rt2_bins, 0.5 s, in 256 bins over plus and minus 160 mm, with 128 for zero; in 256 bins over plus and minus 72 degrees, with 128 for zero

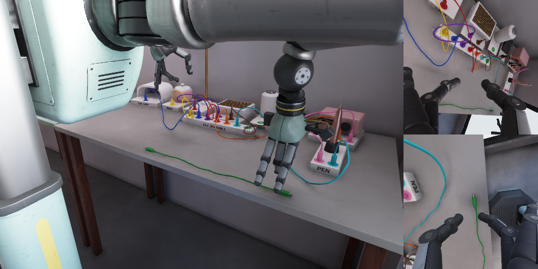R 319 -399 863, 13 -1 -99, -99 8 -13, 28, tips 0 -24 145, 23 101 130, 0 22 147, -23 100 131. L 481 32 1023, 45 -33 -83, 30 -82 49, 39, tips 0 30 145, 23 -102 130, 0 -28 147, -23 -103 129. Base. Camera -255 -529 1180, 77 50 -39, 54 -84 -1

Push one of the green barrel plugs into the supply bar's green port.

0 125 129 100 121 136 134 199 128 128 128 128 128 128 128 128 128 128 128 128 128 128 128 128 128 128 175 128 128 128 128 128 128 128 128 128 128 128 128 128 128 128
